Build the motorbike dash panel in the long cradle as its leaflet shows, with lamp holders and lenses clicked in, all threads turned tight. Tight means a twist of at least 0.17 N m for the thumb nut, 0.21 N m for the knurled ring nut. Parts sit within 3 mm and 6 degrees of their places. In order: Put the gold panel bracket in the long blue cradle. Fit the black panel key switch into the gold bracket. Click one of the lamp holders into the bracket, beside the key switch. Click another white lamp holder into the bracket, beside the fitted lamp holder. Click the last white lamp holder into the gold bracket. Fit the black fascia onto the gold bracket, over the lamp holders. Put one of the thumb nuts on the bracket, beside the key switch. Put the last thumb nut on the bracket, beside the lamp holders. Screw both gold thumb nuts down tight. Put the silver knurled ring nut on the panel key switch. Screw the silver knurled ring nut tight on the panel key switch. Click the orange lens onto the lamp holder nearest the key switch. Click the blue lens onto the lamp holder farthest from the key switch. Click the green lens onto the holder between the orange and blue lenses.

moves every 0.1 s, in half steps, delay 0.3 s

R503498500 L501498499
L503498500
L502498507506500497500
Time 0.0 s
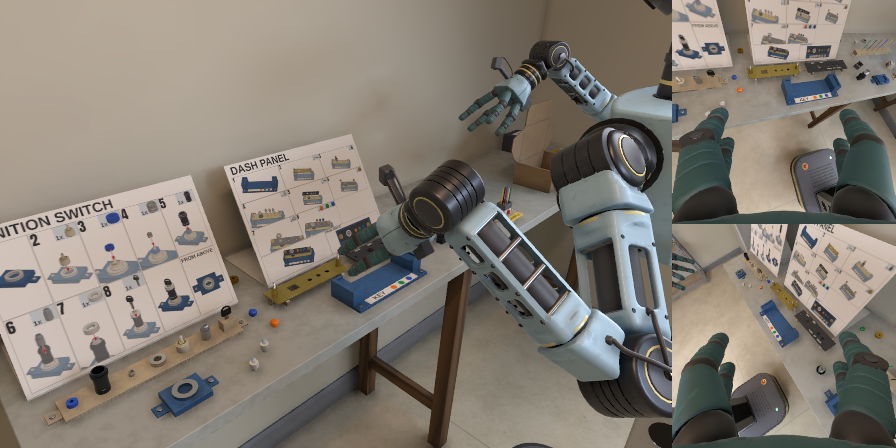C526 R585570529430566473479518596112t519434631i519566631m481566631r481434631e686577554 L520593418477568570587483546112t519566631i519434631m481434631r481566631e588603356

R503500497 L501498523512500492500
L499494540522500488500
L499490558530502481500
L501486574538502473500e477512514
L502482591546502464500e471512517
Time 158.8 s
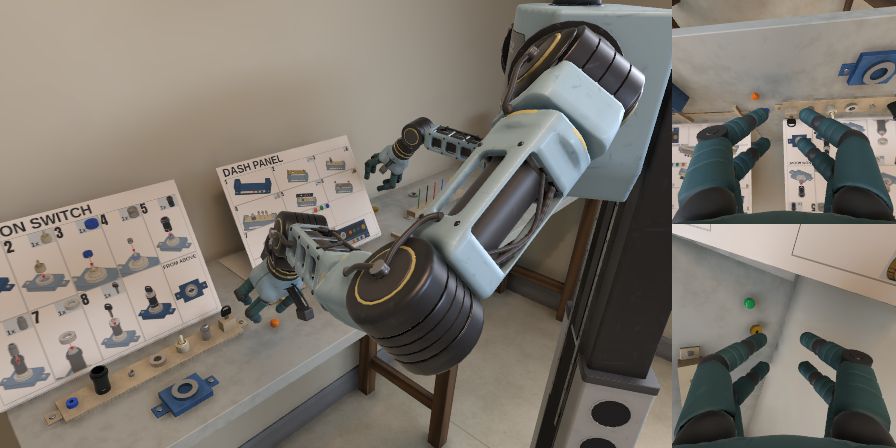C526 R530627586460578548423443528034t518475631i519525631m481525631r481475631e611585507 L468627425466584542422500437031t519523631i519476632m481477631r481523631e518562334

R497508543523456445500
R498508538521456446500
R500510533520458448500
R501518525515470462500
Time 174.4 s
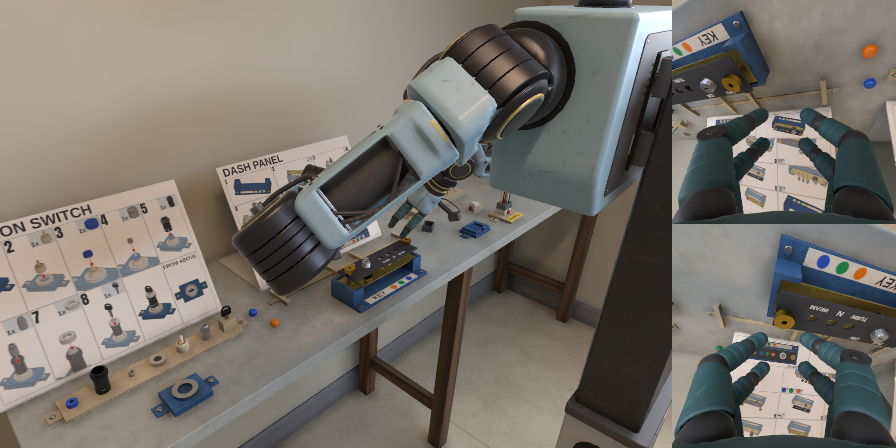C526 R541629511458586530450505414032t519476631i519524631m481524631r481475631e641580496 L489625470492587549414518453032t519524631i519476632m481476631r481525631e486565367

R491510495478438453500 L526508504492394449500
R494506495481454467500 L527506506490392451500
R498502496488474481500 L527506506491390454500
L529506504489390455500
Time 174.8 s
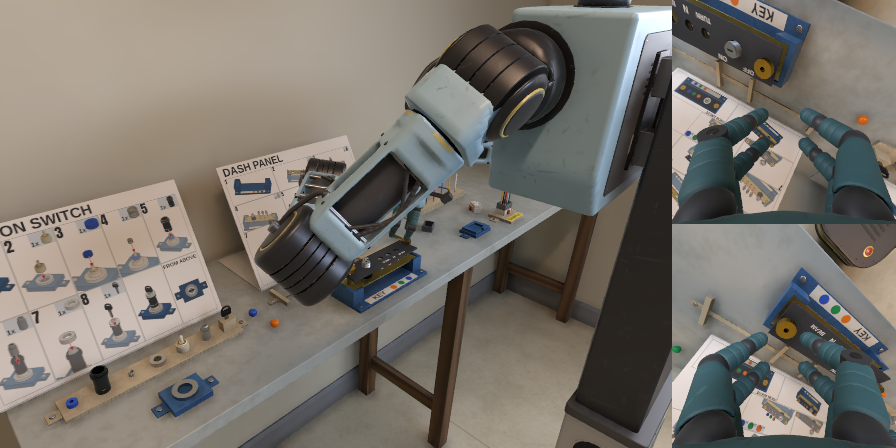C526 R539631511480597511485508401033t519476631i519524631m481524631r481475631e627576505 L492626471494591541458535416032t519524631i519476632m481476631r481525631e491571371

R501500499499496499500 L529506504488390460500
L527506506488388462500
L527508506485388465500
L526508507486386468500
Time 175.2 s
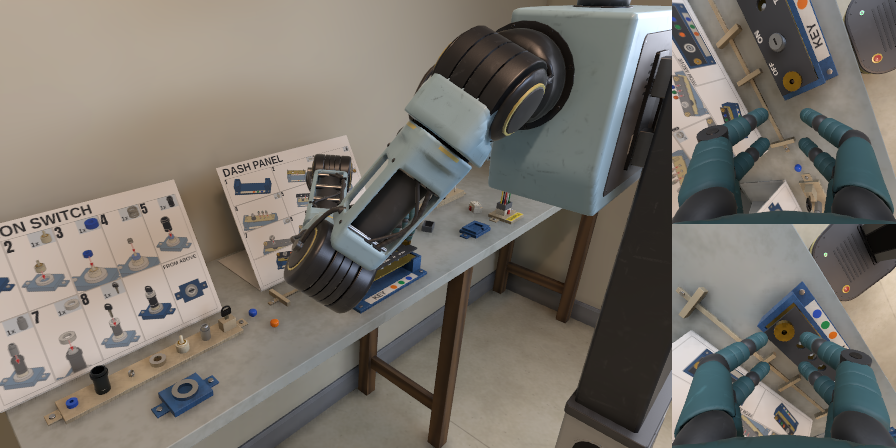C526 R539632510494600499507500400033t519476631i519524631m481524631r481475631e619575507 L497627472497595532535531411032t519524631i519476632m481476631r481525631e499578377

L527506506486386471500
L527506506484386472500
L529506504485386475500e555514544
L527508506482384478500
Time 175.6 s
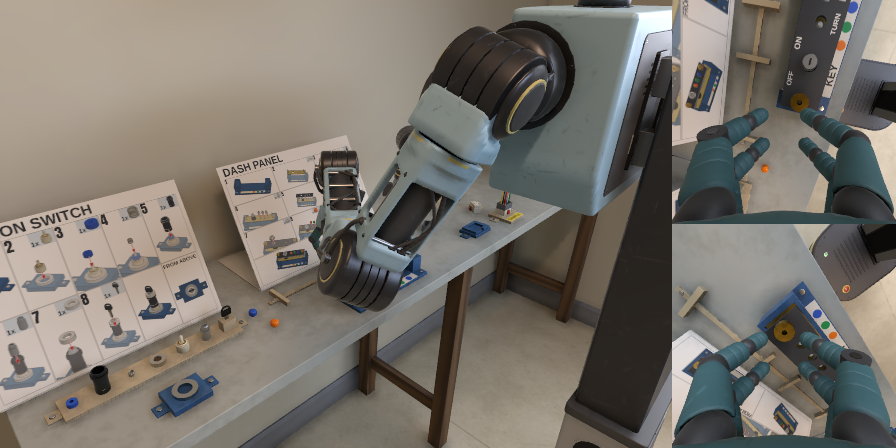C526 R539632510494600499507500400033t519476631i519524631m481524631r481475631e619575507 L501629473500597522587511452032t519524631i519476632m481476631r481525631e508584384

L526508504481384483500
L526506504481384485500
L526506504481384488500
L526506504481388491500
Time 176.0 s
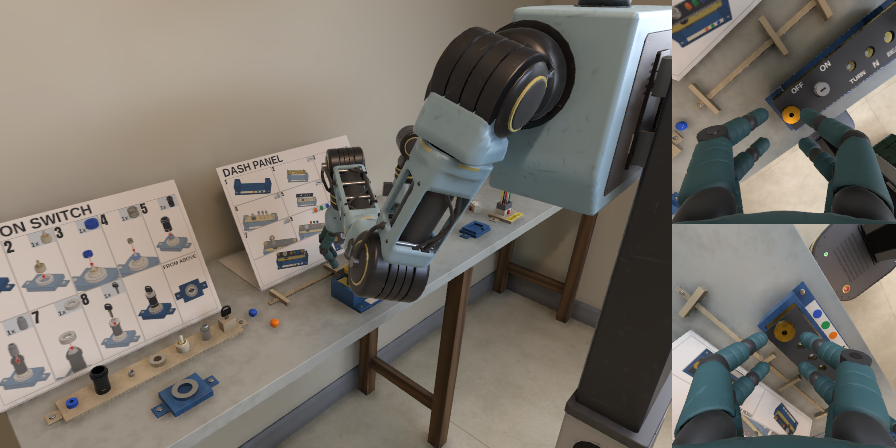C526 R539632510494600499507500400033t519476631i519524631m481524631r481475631e619574507 L505630473502599514600497509032t519524631i519476632m481476631r481525631e518587391

L523506504483400492500
L520504502484416497500e526494531
L514504502489438498500e502494518
L508502500492458500500e493496510
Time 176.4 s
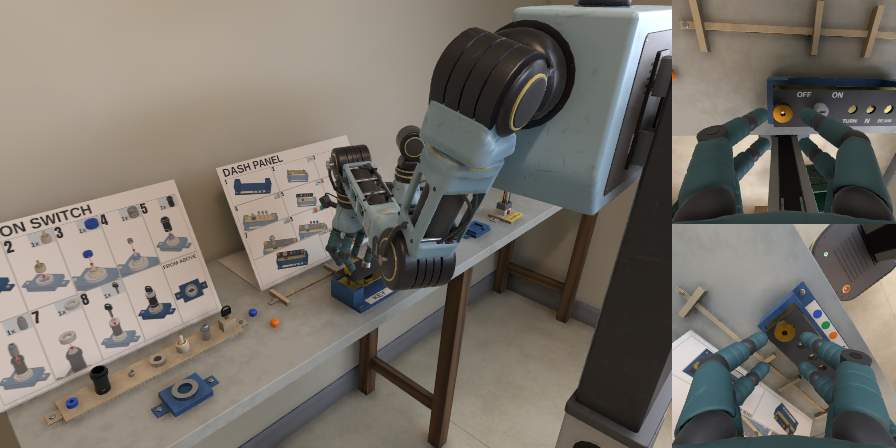C526 R539632510494600499507500400033t519476631i519524631m481524631r481475631e619574507 L510632474505600503565494576032t519524631i519476632m481476631r481525631e529587399

L504500498497476500500
hold
hold
L501500499500500500500
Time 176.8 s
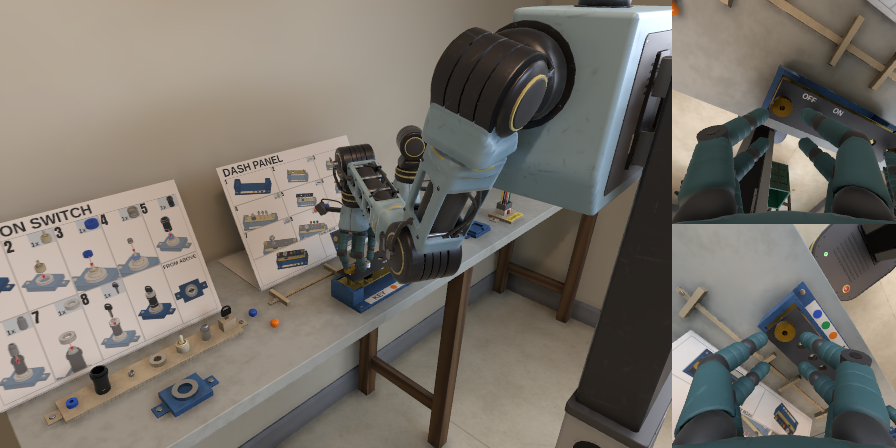C526 R539632510494600499507500400033t519476631i519524631m481524631r481475631e619575507 L512632475506600498534500594032t519524631i519476632m481476631r481525631e532587403

hold
hold
hold
hold
hold
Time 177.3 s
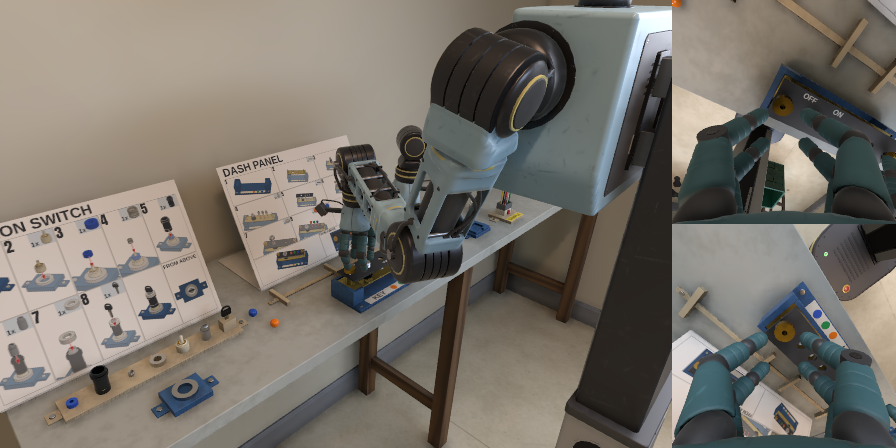C526 R539632510494600499507500400033t519476631i519524631m481524631r481475631e619575507 L513632475506600498531500595032t519524631i519476632m481476631r481525631e532587403

hold
L498498496
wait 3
R500510497t500501500i500498500m500499500r500501500 L500512497i500502499r500499500
R500522497t500504499i500493498m500494499r500506499 L498524496t500496499i500508498m500505499r500494499
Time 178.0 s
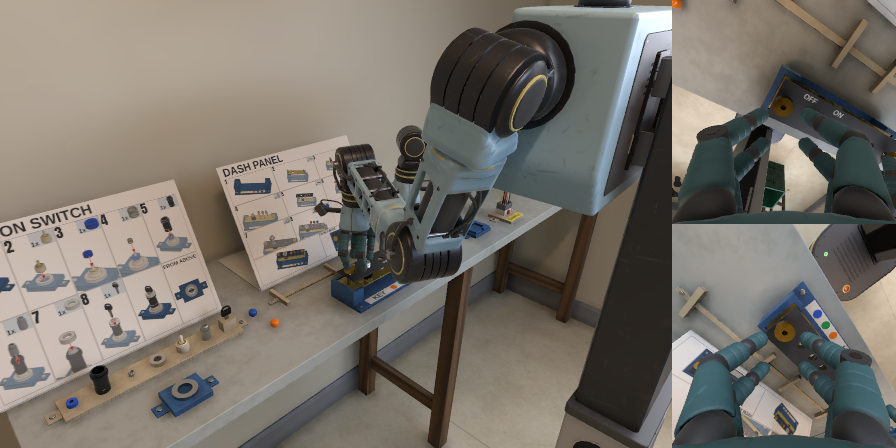C526 R539632510494600499507500400033t519476631i519524631m481524631r481475631e619575507 L512632475506600498531500595032t519524631i519476632m481476631r481525631e532587403

R501530496t500501500i500499500m500499500r500501500 L498532496t499500500i500501499m500499500r500499500
R501528496t500501500r500501500 L498528496t500497499i500505499m500505499r500495499
R500522497 L498522496t500500501i500497501m500500501r500501501
R501514499i500501500m500501500 L500514497
hold
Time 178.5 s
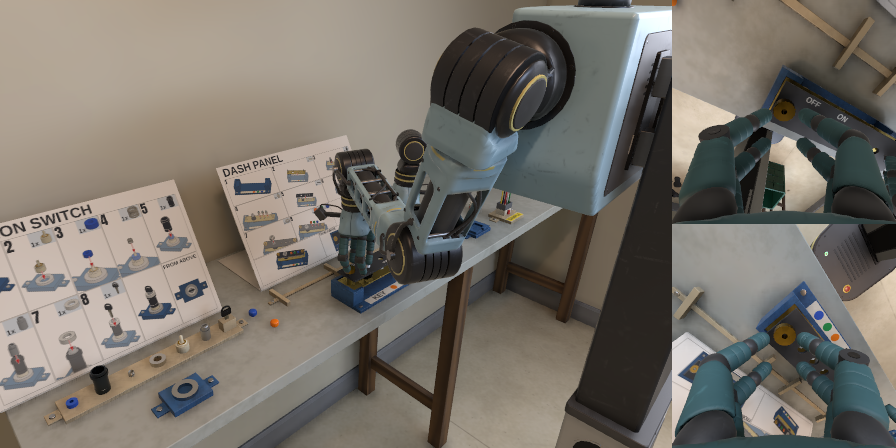C526 R539635510494600499507500400027t519478631i519521631m481522631r481478631e619575506 L512635475506600498531500595027t519523631i519480631m481477630r481522631e532587403

R501502499
Lt500501500
hold
hold
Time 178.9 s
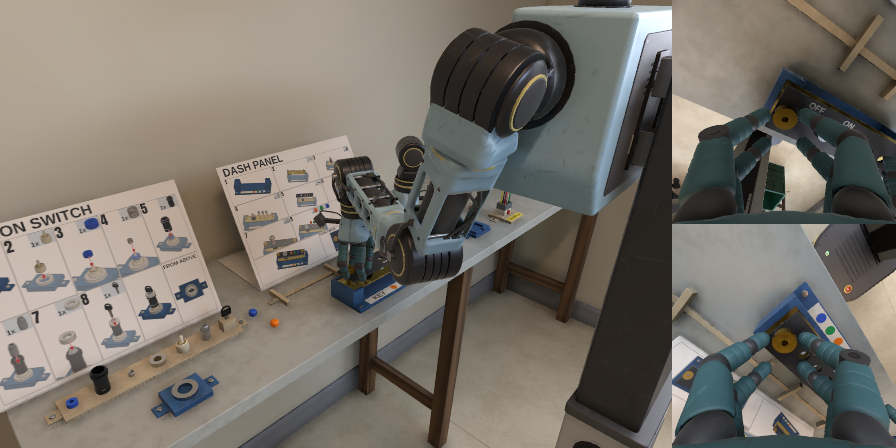C526 R539638510494600499507500400029t519478631i519522631m481523631r481478631e618576506 L512639475506600498531500595028t519522631i519478631m481478631r481523631e532587402

R500496497t500502500i500498500m500498500r500502500 L500496497t500498500i500504499m500504499r500496499
R500494497t500505498i500493498m500493498r500507498 L500494497t500494498i500509497m500509497r500490497
Rt500508497i500487496m500487496r500512496 L500492497t500491497i500514495m500514495r500485495
R501494499t500510497i500484495m500484495r500516495 Lt500490497i500515495m500515495r500484495
R501496499 Lt500491497r500489496
R501496499501508499500t500509498i500486496 L500496497500508500500t500490497i500512496m500507498r500493497
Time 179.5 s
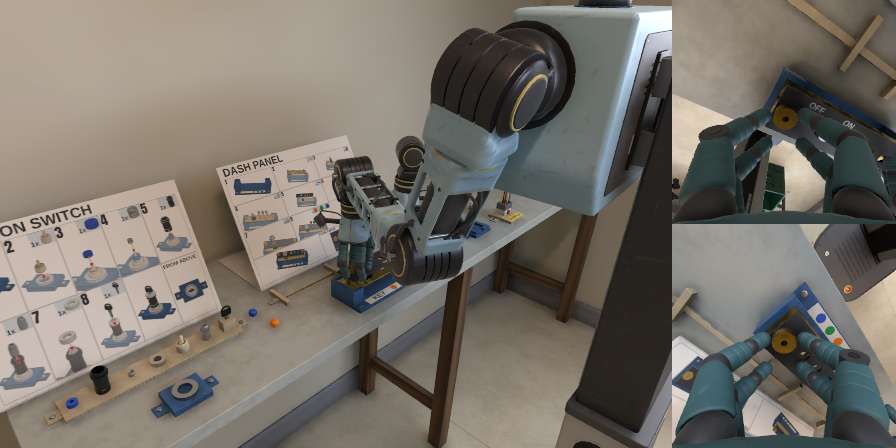C526 R539638510494600499507500400025t519480631i519521631m481521631r481480630e618576506 L512638474506600499531500595023t519520631i519481630m481481630r481520631e532587402

R502496504501546499500i500485495m500496499r500504499 L497498492500546500500t500489497i500513496r500496499
R503498511500592500500t500510497m500496499r500504499 L494498486500592500500
R508498515500624500500i500484494e498526463 L489498482500624500500i500514495e440494483
R509498517500638500500 L485498484500636500500e431490484
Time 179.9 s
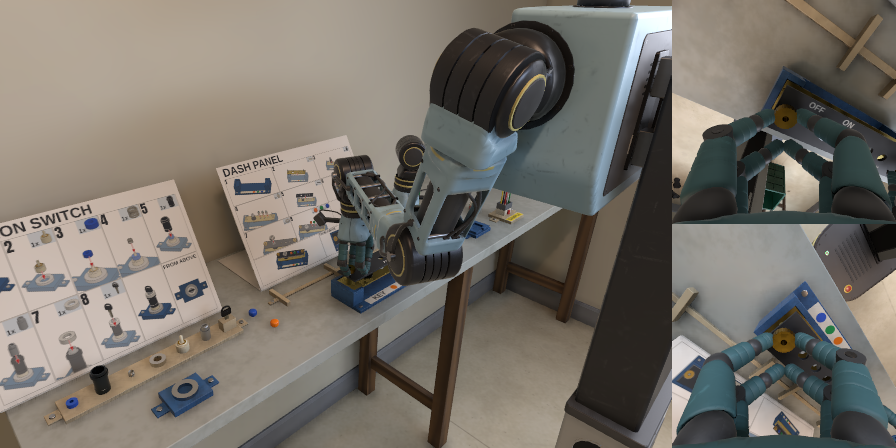C526 R539638510494600499506500400018t519483630i519517630m481507626r481493626e618576506 L512638474506600498532500595018t519518630i519484629m481493626r481507627e532587402

R513498512501640499500 L482498487500640500500
R516498512501640499500 L480498490500640500500
R520498507501640499500 L478496494500640500500
R521498503500640500500 L480496498501640499500
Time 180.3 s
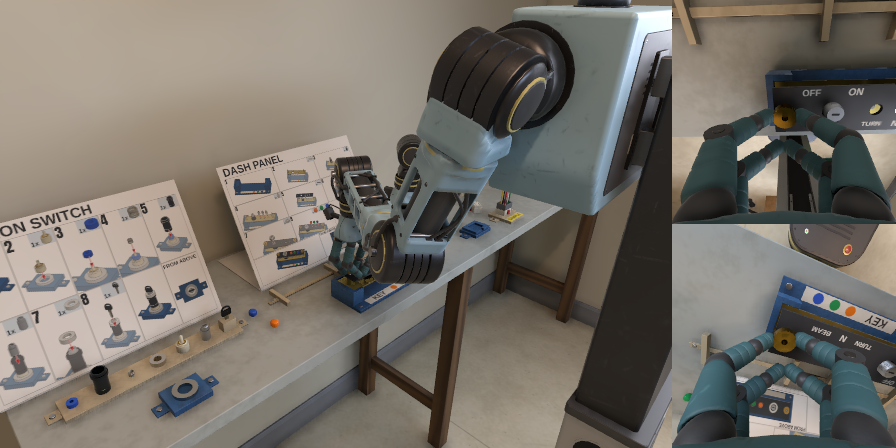C526 R540638513495600503447499415017t519484630i519517631m481507627r481494627e618579501 L510638473503600495581500559017t519518630i519484630m481493627r481506627e524586400

R523498499500640500500 L482498502501640499500
R520498496500634500500 L482498505500634500500
R515498495501594499500 L489498503500594500500
R508498497501550499500 L494498500500550500500
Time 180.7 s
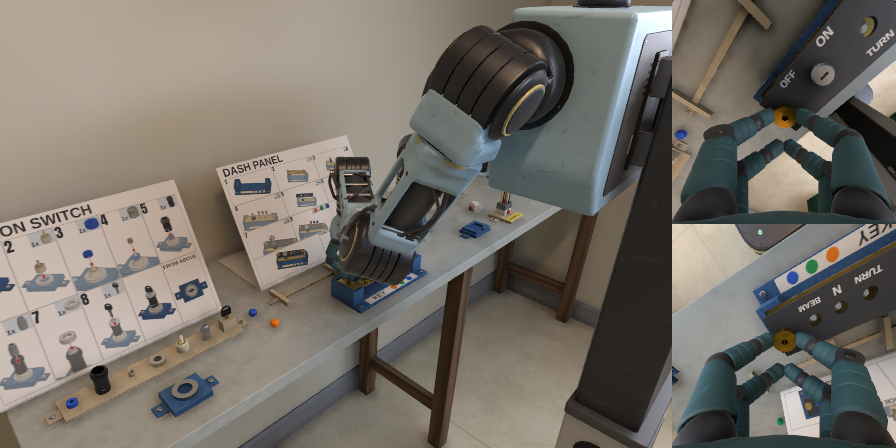C526 R542638515498600505404500472017t519484630i519518631m481507627r481494627e618584493 L507638472499600494600501491017t519518630i519484630m481493627r481506627e514583399

hold
hold
hold
R507496495501544501500 L497498503500544500500
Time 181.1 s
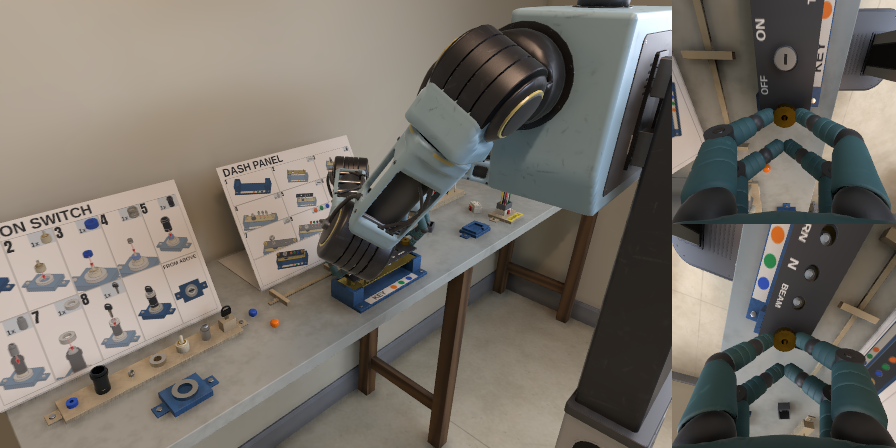C526 R545638514502600505409500542017t519484630i519518631m481507627r481494627e616587486 L504638473495600496569500427017t519517630i519484630m481493627r481506627e508580398

R514496491501590501500 L495498509500592500500
R515498484500626500500 L492498515500628500500
R515498481500638500500 L495498517500638500500e460466512
R510498480501640499500 L498498517500640500500
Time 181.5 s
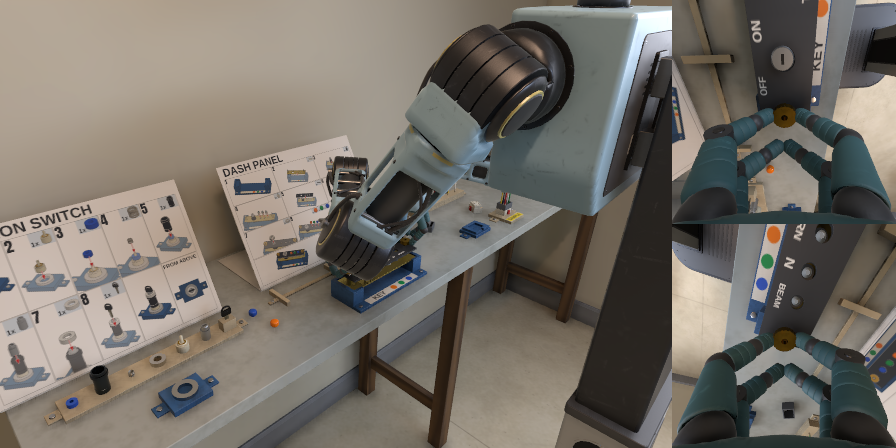C526 R545638514503600505412500548017t519484630i519518631m481507627r481494627e616587486 L504638473495600496564500423017t519517630i519484630m481493627r481506627e507580398

R506498478501640499500 L504498517500640500500
R500498479500640500500 L508498515499640499500
R497498479500640500500 L512498514500640500500
R495498479500640500500e467496456 L515498511500640500500t499492497
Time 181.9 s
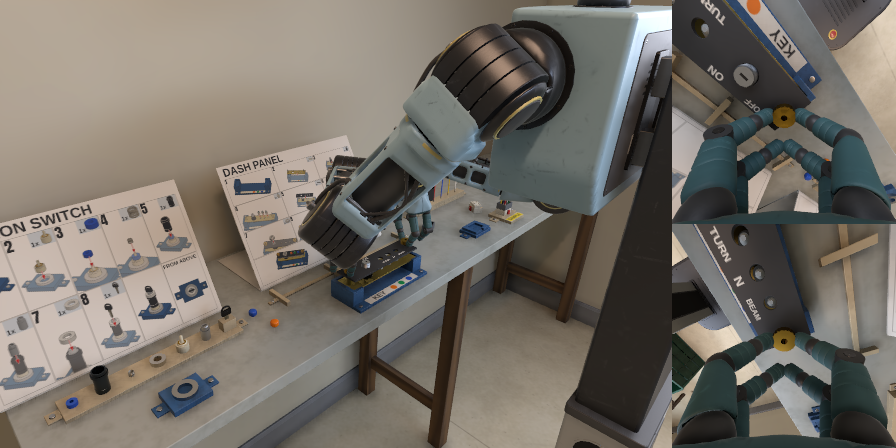C526 R547638512505600502471500596017t519484630i519517631m481507627r481494627e612589475 L503638477494600501492500400017t519517630i519483630m481493627r481506627e501575400

R492498482501632499500t500507498i500489496m500497499r500503499e480498477 L516496509500634500500t500494498i500512496m500503499r500497499
R494498489501594499500t500502500i500496499m500499500r500501500e491500495 L512496505500594500500t500498500i500504499m500501500r500499500
R497498494t500499500i500501500m500501500r500499500e497500500 L507498501500550500500t500501500i500499500m500499500r500501500
R500496497t500497500i500503500m500503500r500497500 L503498500t500503500i500497500m500497500r500503500
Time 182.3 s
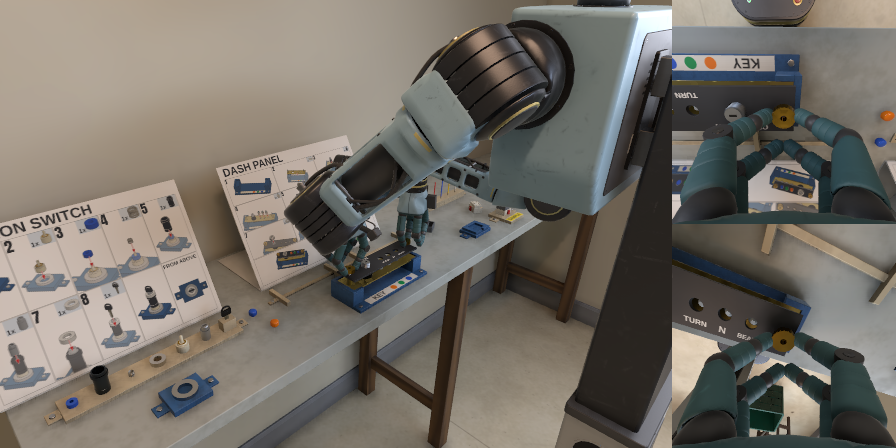C526 R547638508505600496551501586017t519483630i519516631m481507627r481494627e606589464 L505638479496600505421500439017t519516630i519483631m481493627r481506627e497571402

Rt500497499i500505500m500504500r500496500 L503498500500502500500t500505500i500496500m500495500r500505500
L503496500t500504500m500496500r500504500
R503498500500490500500t500499500m500505501r500494501 L501496499500490500500t500501500m500495501r500506501
R507498504500452500500m500508502r500492502 L496496496500452500500t500501500m500493502r500508502
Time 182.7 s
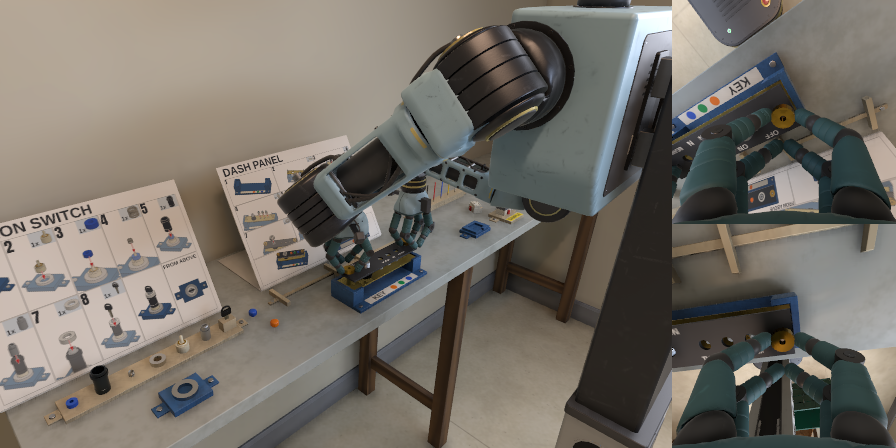C526 R546638507504600495581500559021t519480631i519518631m481508627r481492627e605589463 L506638480498600506403500476021t519518631i519480631m481492627r481508628e495569402

R510498509500408500500i500501500m500509503r500491503 L490498491500408500500m500492503r500509503
R511498515500376500500t500499501m500508503r500492503 L487498488500376500500m500493503r500508503
R511498518499364501500r500494502 L486498485500364500500m500495502
R507498519499360501500m500503501 L491500483500362500500m500496501r500503501
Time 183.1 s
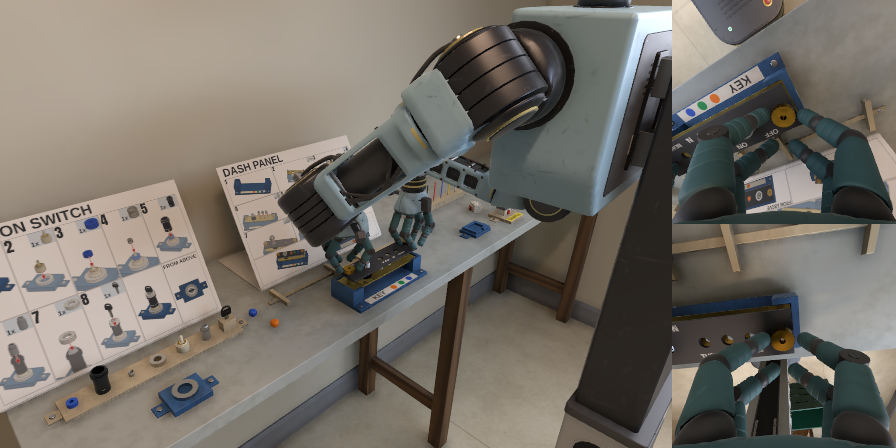C526 R546638507504600495576500565027t519478631i519522631m481514628r481487628e605590464 L506637480498600506405500468028t519521631i519478631m481486628r481514628e495569402

R504500520499360501500 L495500479500360500500r500502500
R497498519500360500500 L499500477500360500500
R495500517500362500500m500501500 L502500477499360501500e528522493
R489498515500362500500r500499500 L506500478499360501500
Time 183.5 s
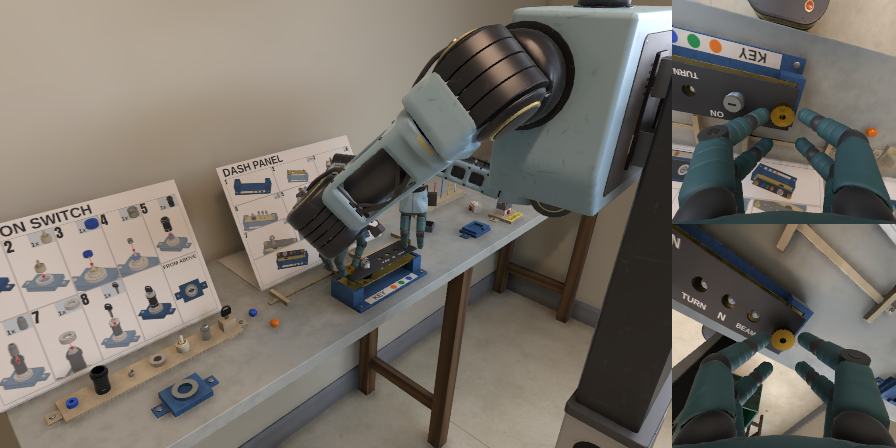C526 R548637510506600500511500599029t519477631i519522631m481521631r481479631e612590474 L503637478495600503453500412028t519522631i519477631m481479631r481521631e499573401

R488500513499362499500 L509498481499360501500
R485500511499360499500 L513498482500360500500
R483498507497360500500 L516498485501360501500
R482498502499360501500 L519500488501360501500
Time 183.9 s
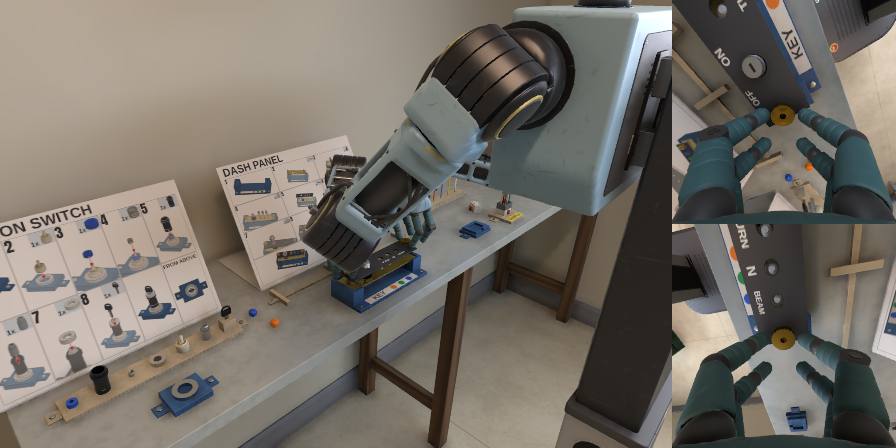C526 R546637513505600505434499575029t519477631i519522631m481522631r481478631e616587485 L503638474495600498533500406028t519522631i519477631m481478631r481522631e504577399

R481498497499360501500 L521500492499360501500
R483498492500360500500 L522500496499362501500
R482498490500362500500 L523500499499362501500e553516510
R484498485500362500500 L521500503500362500500
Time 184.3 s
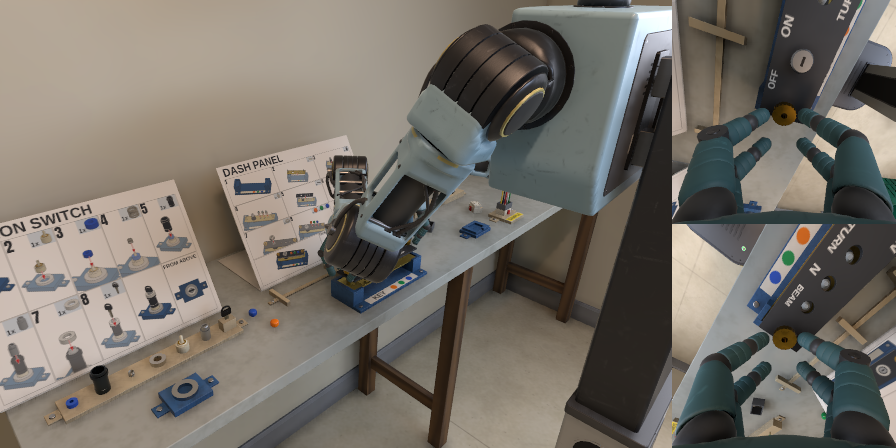C526 R543638515500600506400500502029t519477631i519522631m481522631r481477631e618583495 L506637472498600495592500461029t519522631i519477631m481478631r481522631e511582398

R486498482499362501500t500502499m500499500r500501500 L519498509500360500500i500501500r500499500
R493498481500360500500t500505499i500494499m500494499r500506499 L516498512500360500500t500497500i500506499m500505499r500494499
R497498479500368500500t500503500i500497500m500497500r500503500 L513500512499368501500i500503500m500503500r500497500
R501500484500406500500t500503499i500496499m500496499r500504499 L509502508499406501500i500505499m500504499r500496499
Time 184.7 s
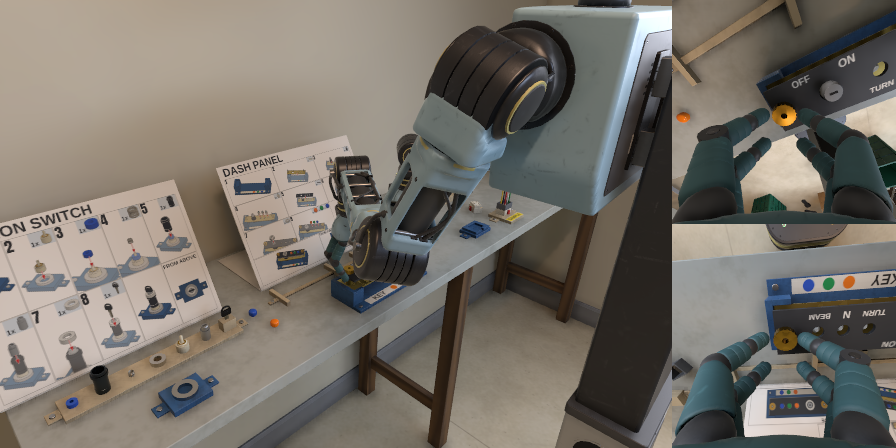C526 R540638513496600505431500428029t519477631i519522631m481522631r481477631e618578502 L509637472503600494591500541029t519522631i519477631m481478631r481522631e521585399

R500502492500450500500t500505498i500491497m500492497r500508497 L504502504t500497501i500504501m500503501r500497501
Rt500509497i500486495m500487495r500513495 Lt500496501m500503501r500496501
Rt500508497i500485495m500488495r500513495 L501500499501498501500t500501500i500499500m500503501
Rm500492497r500508497 Lm500505500r500495500
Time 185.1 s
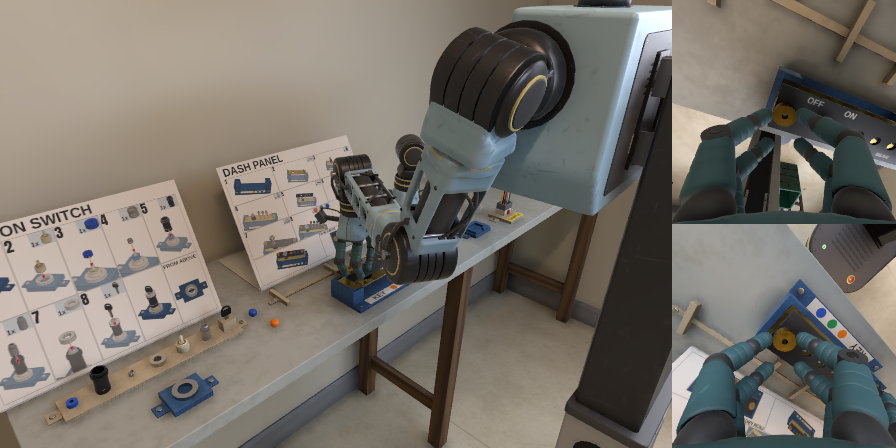C526 R539638510494600501499501400023t519481631i519520631m481519630r481481631e618574508 L512638474506600498538500593022t519520631i519481631m481481630r481519631e531587402

Rt500509498i500485495m500495499r500505499 Lt500496499i500505499m500503499r500497499
Lt500490498i500512497m500508497r500492497
Lt500487496i500518494m500512494r500487494
Lt500487495i500519492m500513494r500487493
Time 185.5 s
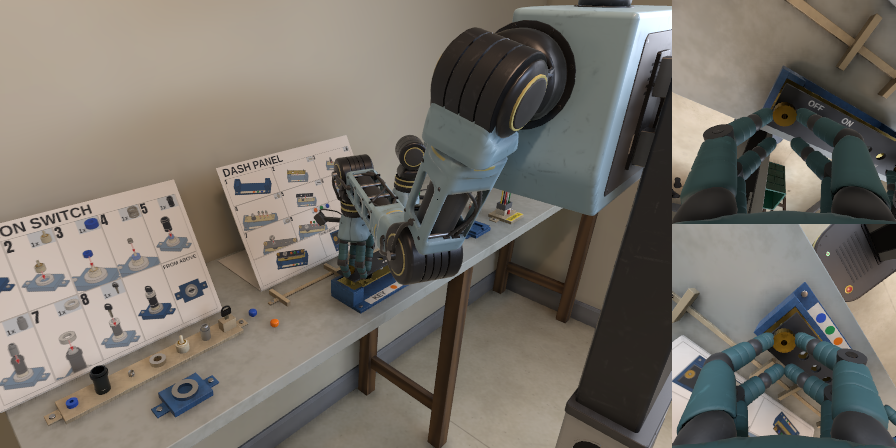C526 R539638510494600500506500400018t519484630i519518630m481507626r481493626e618573508 L512638474506600498531500595022t519520631i519481631m481485631r481515631e532587403

R501500499500508500500 L498500496500508500500m500509496r500491495
R502500504500546500500 L497498492500546500500m500506497r500494497e471498493
R503500511500590500500 L492498485500590500500i500518493
R505500515500624500500 L488498484500624500500
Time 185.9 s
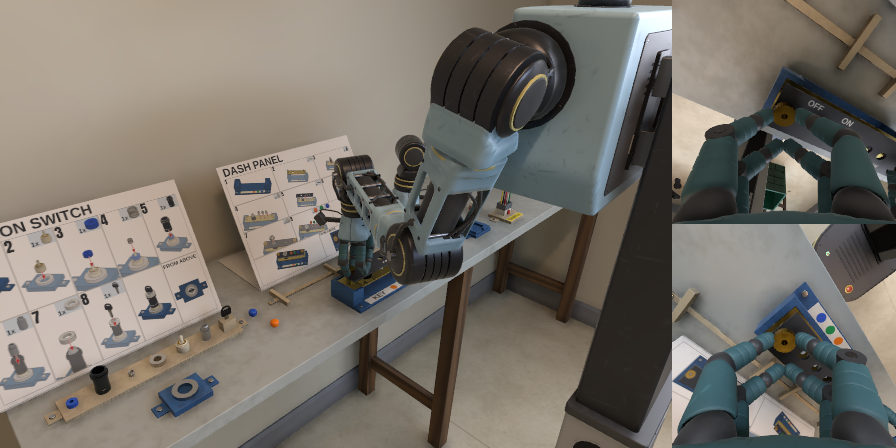C526 R539638510494600500506500400018t519484630i519518630m481507627r481493627e618573508 L512638475506600498532500595017t519517631i519483631m481493627r481506628e532587402

R509500517500636500500 L484500482500636500500
R512500514500640500500 L482500487500640500500
R516500512500640500500 L481498491500640500500
R520500507500640500500 L480498495500640500500e435478495
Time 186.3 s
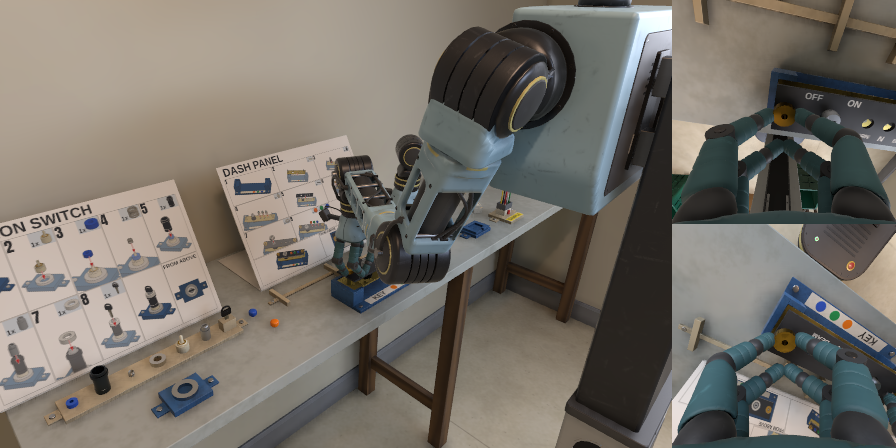C526 R539638512494600502466500406018t519484630i519518630m481507627r481493627e618576506 L511638473504600496567500574017t519517631i519484631m481493627r481506627e526586401

R520500505501640501500 L479498500499640499500
R521500500503640500500 L480500504499640499500
R522500496501642499500 L482498508499640499500
R521500492501642499500 L485498511501640499500
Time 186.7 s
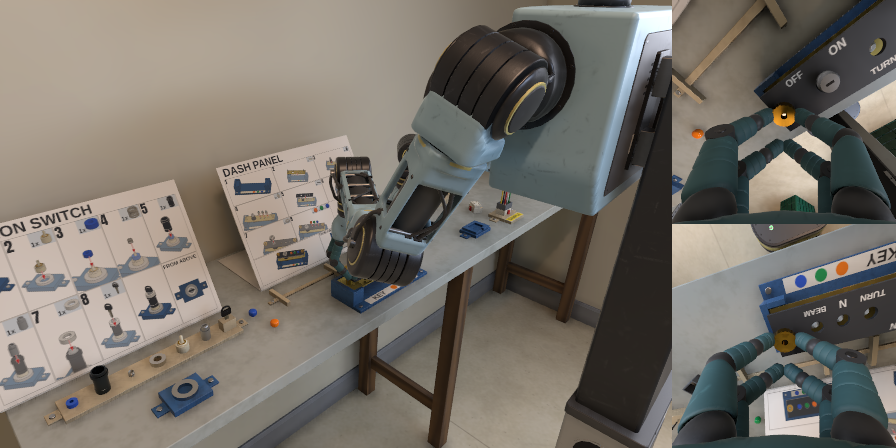C526 R541638514497600505412500452018t519484630i519518630m481507627r481493627e618580500 L508638472500600494599501511017t519517631i519483631m481493627r481506627e516584399

R519500488500640500500 L488498513501640499500
R516500485500640500500 L492500515501640499500
R513500482501640499500 L495498517500640500500
R510500480501640499500 L501498517500642500500
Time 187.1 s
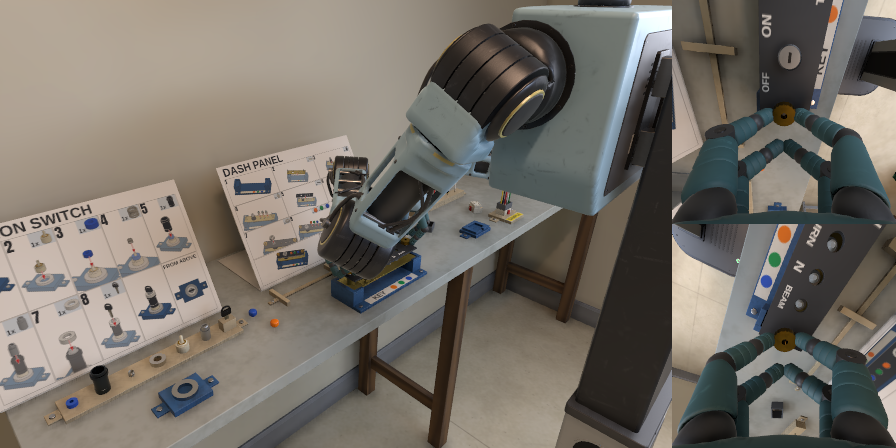C526 R545638514503600505410500543018t519484630i519518630m481507627r481493627e618585491 L504638473495600496568500427017t519516631i519483631m481493627r481506627e507580399

R507500480501640499500 L505498518500642500500t499490496i500519492
R503500479501640499500 L509500517500642500500
R499500477501640499500 L512498514500640500500
R495500479501640499500 L515498511500640500500
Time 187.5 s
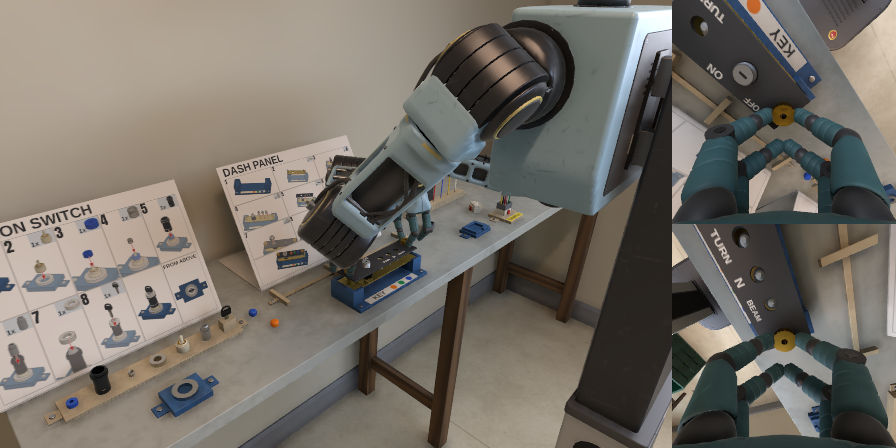C526 R547638512505600502461501592018t519484630i519518630m481507627r481493627e614588481 L503638476494600500503500400017t519516631i519483632m481493627r481506627e501575400

R492500482501632499500 L517498508500632500500
R494500486501594499500 L513498504500594500500
R497500492501550499500 L508498500500550500500
R501500496
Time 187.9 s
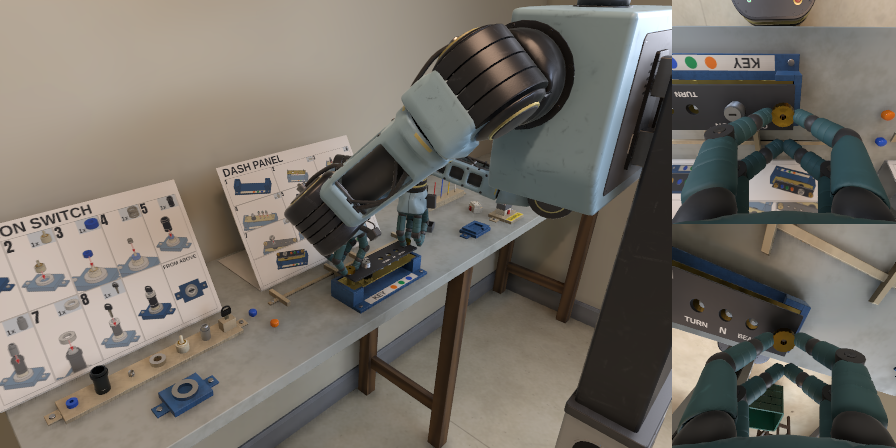C526 R547638508505600497541501591018t519483631i519517630m481507627r481493627e609590469 L504638479496600505428500431017t518516630i519482632m481493627r481506627e497571402

L503498497499504501500
hold
hold
R501498499500500500500 L500498497500500500500
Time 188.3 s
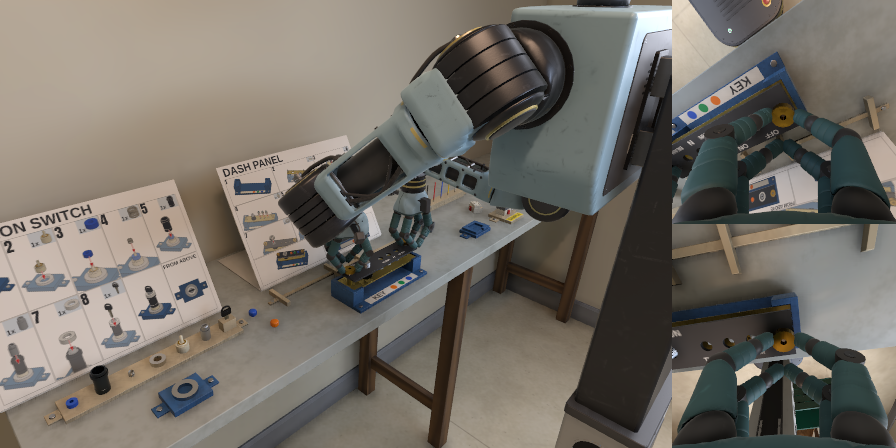C526 R546638507504600495582500558018t519483631i519517630m481507627r481493627e604589463 L506638480499600506403500476017t518516630i519482632m481493627r481506627e495569402

hold
Lt501491497
hold
Rt500508497i500489496 Lt500492498i500517493m500505498r500495498
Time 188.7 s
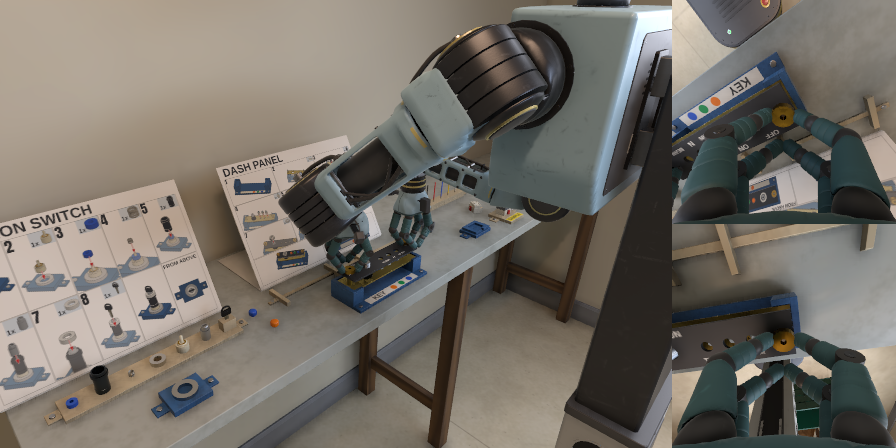C526 R546638507504600495582500557018t519483631i519517630m481507627r481493627e604589463 L506638480499600506403500477017t518516630i519482632m481493627r481506627e495569403

Rt500504499i500495499m500499500r500501500 Lt500497499i500507498m500502499r500498499
R504500498501496501500t500499500i500501500m500501500r500499500 L501498496500498500500t499500500i500499500m500499500r500501500
Rt500497500i500503500m500503500r500497500 Lt500503500i500497500m500497500r500503500
R504498498500496500500t500496500i500505500m500505500r500495500 L503498497500496500500t500505500i500496500m500495500r500504500
R501498499500496500500t500497500 Lt500507500i500496500m500490502r500510502
R500496500500494500500i500501500 L503496500500494500500t500503500i500498499m500489503r500512503
R504498504500460500500i500501500m500507502r500494502 L497498497500462500500t500501500m500491503r500511503
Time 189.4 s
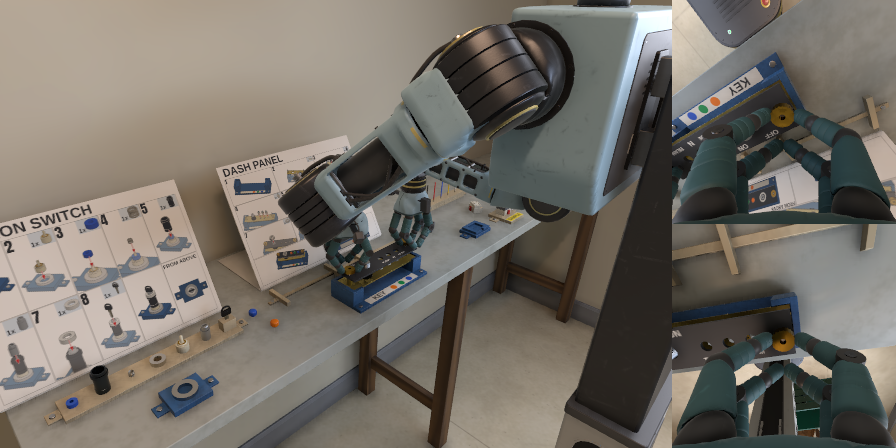C526 R546638507503600495582500558021t519481631i519518631m481508627r481492627e605589463 L506638480499600506403500476021t518517631i519480632m481492628r481507628e495569402

R509498508500416500500m500508503r500492503 L490498493500418500500m500494502
R512498514500380500500m500508503r500492503 L485498489500380500500m500496501r500504501
R511498518500366500500m500506502r500494502 L488498486500364500500
R507498519500362500500m500504501r500496501 L491498483499360501500
